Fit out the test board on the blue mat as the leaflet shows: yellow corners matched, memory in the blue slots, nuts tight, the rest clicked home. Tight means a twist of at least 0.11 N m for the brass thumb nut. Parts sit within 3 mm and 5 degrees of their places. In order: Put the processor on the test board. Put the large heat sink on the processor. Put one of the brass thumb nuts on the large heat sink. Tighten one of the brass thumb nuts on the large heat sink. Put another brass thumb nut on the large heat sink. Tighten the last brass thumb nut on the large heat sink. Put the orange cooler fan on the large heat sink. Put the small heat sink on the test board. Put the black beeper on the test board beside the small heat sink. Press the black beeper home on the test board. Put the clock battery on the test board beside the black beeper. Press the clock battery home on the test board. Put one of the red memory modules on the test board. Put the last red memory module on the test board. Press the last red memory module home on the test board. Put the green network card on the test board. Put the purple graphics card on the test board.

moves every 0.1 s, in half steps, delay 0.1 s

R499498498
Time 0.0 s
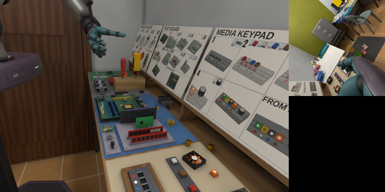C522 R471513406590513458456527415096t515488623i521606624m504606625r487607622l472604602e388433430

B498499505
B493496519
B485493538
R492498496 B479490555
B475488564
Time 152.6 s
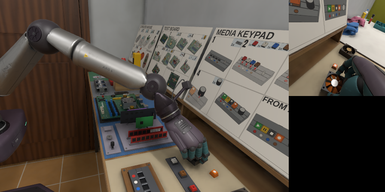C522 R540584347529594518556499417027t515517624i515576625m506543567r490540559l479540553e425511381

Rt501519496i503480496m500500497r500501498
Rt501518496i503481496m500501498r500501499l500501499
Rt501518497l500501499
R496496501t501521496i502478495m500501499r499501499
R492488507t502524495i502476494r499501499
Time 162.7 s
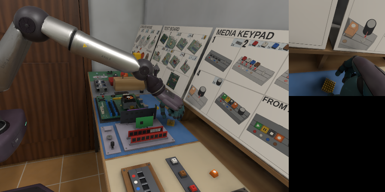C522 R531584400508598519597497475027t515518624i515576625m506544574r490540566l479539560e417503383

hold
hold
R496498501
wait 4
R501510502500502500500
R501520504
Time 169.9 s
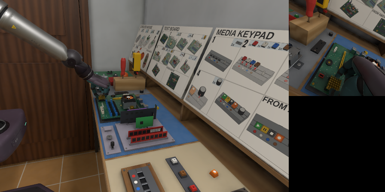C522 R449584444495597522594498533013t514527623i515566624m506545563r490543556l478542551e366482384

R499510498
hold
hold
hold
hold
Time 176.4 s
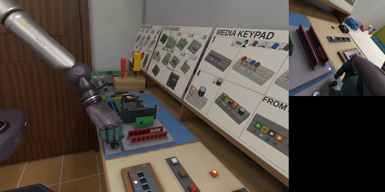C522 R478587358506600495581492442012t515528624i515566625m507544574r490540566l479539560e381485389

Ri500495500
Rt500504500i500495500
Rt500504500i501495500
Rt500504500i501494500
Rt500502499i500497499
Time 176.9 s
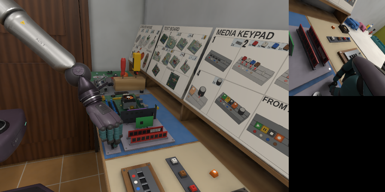C522 R478587358506600495581492442002t515534625i516559626m507544574r490540566l479539560e381485389

Rt500507498i501492497m500500499r500500499l500500499
Rt501512496i502488495m500500497r500500497l500500497
Rt501514495i502487495
Rt501515495i502487495m500500497r500500497l501500497
R497488499m500500497r500500497
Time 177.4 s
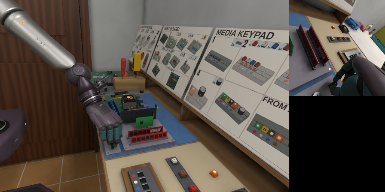C522 R478587358506600495581492442000t515535624i516557625m507544571r490540563l479539557e381485389

R497478499m500500497r500500497l501501498
R497466499t502514495m500500497r500500497l500500498
R496464499
R498474501m500500497r500501497l500500498
R498484501
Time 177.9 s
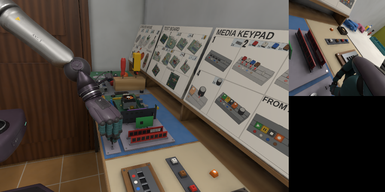C522 R478582358506600495581492442000t515535624i516557625m507544567r490540559l479540554e378484387

Rm500500497l500501498
Rm500500497r499501498
hold
hold
R494494508501500497500m500501500r500502499l500501499
R490486522503500495500
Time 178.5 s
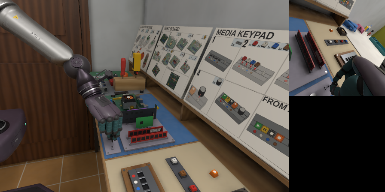C522 R478581359506600495581492442000t515535624i516557625m507544563r490542556l479541552e377484387

R481478552505498488500
R471474580507498483500
R462472606508498479500
R460472620509498476500
R460476626508498479500
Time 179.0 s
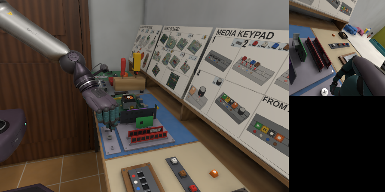C522 R473576373516599499581486442001t515535624i516557625m507545563r490543556l478542551e365482382

R461480628509498482500
R461486628510498491500
R461490630511498494500
R461494630510498499500
R461498630509498501500
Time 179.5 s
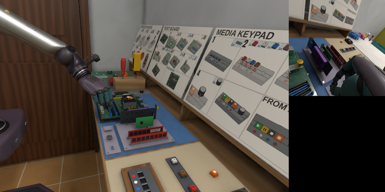C522 R465573400526596505580482442001t515535624i516557625m507545563r490543556l478542551e361482379

R463500629509498508500
R463504629507498515500
R466506630503498522500
R468510632499498532500
R470514631494498540500
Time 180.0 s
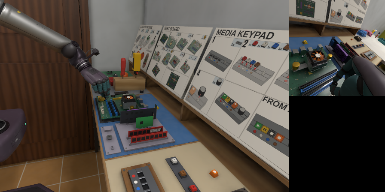C522 R458573424520598509581489443001t515535624i516557625m507545563r490543556l478542551e364482385

R469520629492496549500
R471524620492496549500
R476526602493496544500
R484526568495498531500
R491526537
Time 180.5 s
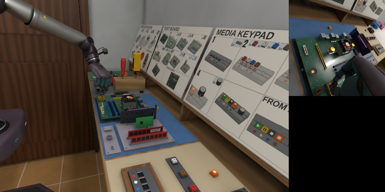C522 R451577450490599504582511444001t515535624i516557625m507545563r490543556l478542551e375487403

R495520512
hold
hold
hold
hold
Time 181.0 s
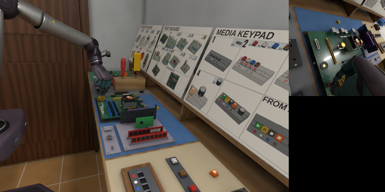C522 R449581455482598503581516444001t515535624i516557625m507545563r490543556l478542551e378489408

R501502497
R503504497501500502500
R503508497
R501508497
hold
hold
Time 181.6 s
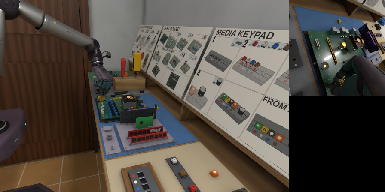C522 R450582454481598503581517444001t515535624i516557625m507545563r490543556l478542551e379489409

R501500497
R503500495
R503500495500500494500
R501500496498500488500
R496498499495500478500
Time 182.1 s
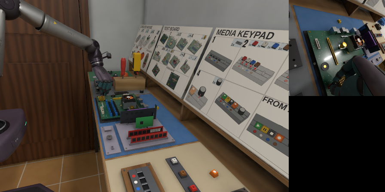C522 R450583454483598503581516444001t515535624i516557625m507545563r490543556l478542551e379490409

R490500501492500473500
R488502502490500469500
R486504502491500471500
R490504501493500479500
hold
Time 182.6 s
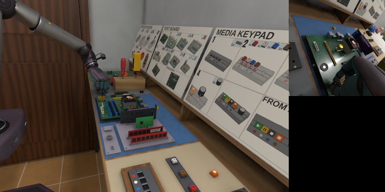C522 R449583455501600497583498444001t515535624i516557625m507545563r490543556l478542551e374489410

hold
hold
hold
Rt501507498i501493498
Rt499500500i500499500
Rt500498500i500502500
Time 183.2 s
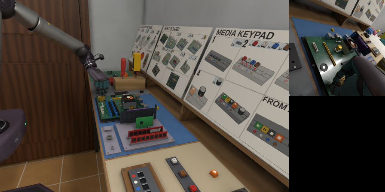C522 R449583455504600496582494444001t515535624i516557625m507545563r490543556l478542551e373489411

Rt500496500i499504500
hold
Rt500497500
Rt500499500i500503500m500498503r500498504l500499504
Rt500499500m500499503l500499503
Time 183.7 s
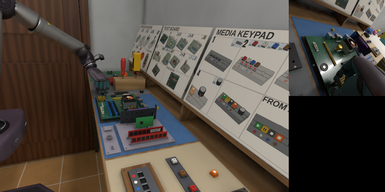C522 R449584455504600496583495444008t515531624i515561626m507545563r490543556l478542551e373489411

Rm499499507r500498507l501498505
Rm499500505r500499504l500500503
R499494498r500500504l500501503
R499482498m500500502r500500502l500500502
R494474500503500501500m500500502r500500502
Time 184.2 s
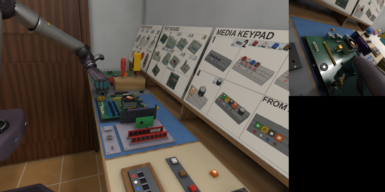C522 R449584455504600496583495444009t515530624i516564626m506544570r490541563l478540557e373489411

R485470505506502505500m500500502r500500502
R480476509506504506500m500500502l500500501
R480490510506504506500m500500502r500500501
R485504507m500500502l501500501
R490514503503502503500
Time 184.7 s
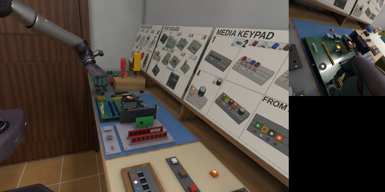C522 R446579456501600499582498442009t515530624i516564626m506543573r490541566l478540559e372488408

R496518499l501499501
R497522499i499500500
R497524497
R495522497i499501500
R495518497i499502501
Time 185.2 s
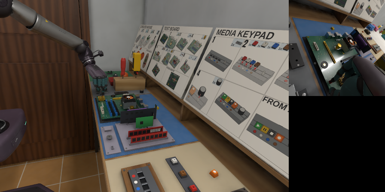C522 R446580457501600501581499442008t515530624i515563625m506543574r490541566l479539560e372488409

R493510498
R495500497i499503501
R495490497
R497480497
R499470496
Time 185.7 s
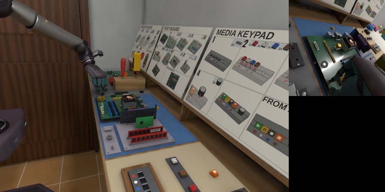C522 R445580457501600500581500442009t515530624i515565625m506543574r490541566l479539560e372488409

R499470496i500499500
hold
hold
hold
hold
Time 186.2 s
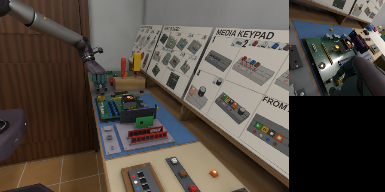C522 R445576457500600500581500442009t515530624i515565626m506543574r490541566l479539560e371487407

Rt500498501i500502501
Rt500490502i499512502
Rt500476502i499526501
Rt500466499i500534498
Rt500469497i501528496
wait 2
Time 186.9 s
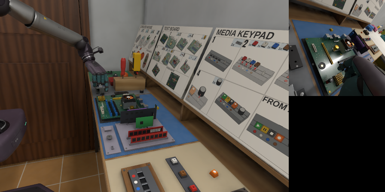C522 R445576457500600500581500442066t515492624i515603625m506543574r490541566l479539560e371487407

hold
hold
R502496487501500497500t500503501i500496501
R506496473504500492500t500509503i500491503m500500498r500500498l500500498
R512498450507500487500t500507502i500494502m500501500r500499500l500500499
R514502433510502484500t500502500i500498500m500500501l500500501
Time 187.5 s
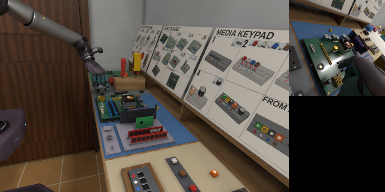C522 R446576455502600501581499442063t515493625i515600626m506543573r490541565l479539559e371487406

R518504423511502482500t500502501i500496501m500500501l500500501
R518506419511502482500t500501499i500500499
R520508418509502482500i500501499
R520508418507502483500t500502499i500503498
R520508418506504486500t500503500
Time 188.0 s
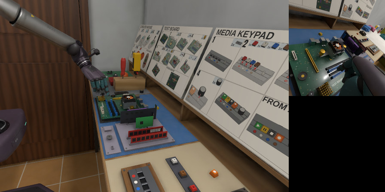C522 R451577438515598509580493440056t515497624i515593627m506544574r490540566l479539559e366483393

R520508418504504486500t500505500i500498498
R520508418503502489500t500509501i500499500m500500499r500501499
R521508420501502491500t500504500i500504498m499500500r500501500
R521508420498502494500t500502498i500501499m500500501
R523508419497504497500t500502496i500495497m500500501
